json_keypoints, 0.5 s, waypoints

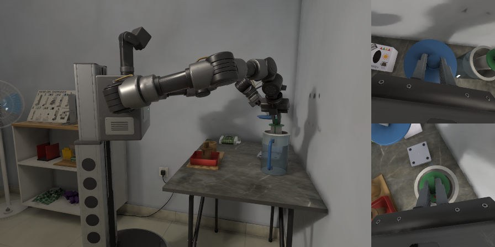R 744 -83 247, 35 48 -81, 81 -59 0, 11. L 783 109 263, 61 -31 -73, -45 -89 0, 26. Base. Camera 271 -1138 412, 5 99 -16, 100 -5 0
{"right": {"points": [702.1, -140.5, 343.6, 730.9, -74.0, 246.7, 756.3, -92.4, 246.7]}, "left": {"points": [710.0, 146.2, 351.4, 772.3, 88.7, 263.5, 793.2, 129.8, 263.5]}, "base": [0.0, 0.0, 0.000]}

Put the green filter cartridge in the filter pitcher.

{"right": {"points": [702.0, -139.3, 312.6, 735.3, -76.0, 215.7, 751.8, -88.0, 215.7]}, "left": {"points": [709.8, 146.2, 351.6, 778.1, 100.4, 263.6, 787.2, 118.2, 263.6]}}
